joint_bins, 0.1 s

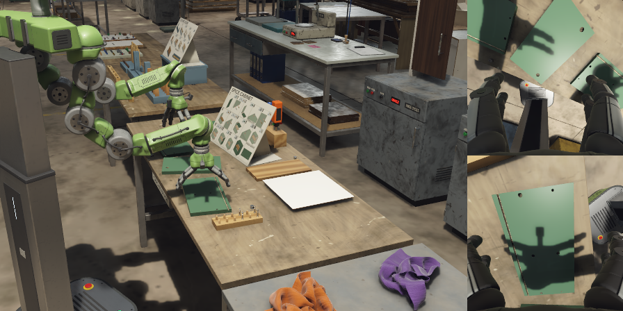R joints 32 -17 53 69 128 133 -42, 401 -415 71, -3 -5 -100, -78 63 -1, 126, tips 18 -98 129, 18 98 131, -18 98 131, -18 -98 131. L joints -32 27 48 34 126 140 -112, 547 -94 205, 0 0 -100, 0 -100 0, 126, tips 18 74 147, 18 -74 147, -18 -74 147, -18 74 147. Torso joints 766. Base. Camera -842 -1809 988, 66 65 -39, 70 -71 0

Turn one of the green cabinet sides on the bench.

123 132 127 124 130 130 127 255 128 128 128 128 128 128 128 128 128 128 128 128 128 128 128 128 128 128 128 255 128 128 128 128 128 128 128 128 128 128 128 128 128 128 128 128
